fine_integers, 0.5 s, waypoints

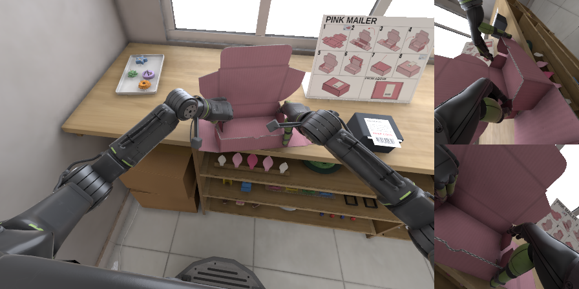R 579 -142 862, 26 4 -97, 96 14 26, 96, tips 15 -11 123, 21 106 124, 4 108 124, -12 107 121, -28 104 102. L 586 70 846, 49 9 -86, -30 95 -7, 0, tips 10 -41 124, 16 -56 127, 6 -45 63, -10 -43 56, -22 -42 51. Base. Head 8 53. Camera 91 11 1369, 60 8 -80, 14 -99 0
57867,-14194,86202,19339,22355,2940,9600,1534,-1119,12335,2139,10615,12407,372,10801,12423,-1243,10665,12125,-2833,10435,10224,58639,6985,84637,-4262,25803,177,0,999,-4056,12408,1603,-5559,12660,625,-4504,6251,-991,-4271,5640,-2199,-4197,5130,0,0,0,1412,9241

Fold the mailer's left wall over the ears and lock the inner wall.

57811,-14330,84612,19601,22596,2503,9074,1533,-1159,12334,2144,10613,12415,403,10322,12724,-1238,10684,12120,-2822,10456,10245,58912,7613,85051,-4145,26110,391,1496,1427,-2621,12415,1507,-6801,12535,630,-4203,7004,-991,-4071,6040,-2117,-3838,5647,20,3,1,1429,9219
